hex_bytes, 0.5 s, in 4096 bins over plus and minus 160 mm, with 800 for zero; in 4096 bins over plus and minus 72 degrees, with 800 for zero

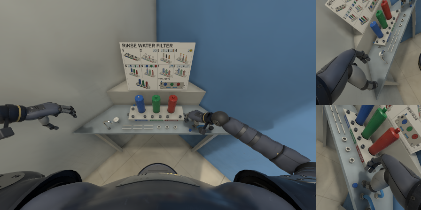R 214 642 302, 0 100 0, -66 0 75, 31, tips 15 24 124, 24 69 125, 6 70 125, -10 40 66, -21 39 59. L -443 454 224, 0 100 1, -62 0 -79, 68, tips 15 -5 124, 24 -89 126, 6 -88 125, -10 -40 66, -22 -39 60. Base. Head 0 55. Camera 737, 0 82 57, 100 0 0

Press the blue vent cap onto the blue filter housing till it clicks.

7BE6FCA417FF802825AD78008008008008008008008008008008008008008008008008008008008008004A1800800800800800800800800800800800800800800800800800800800800
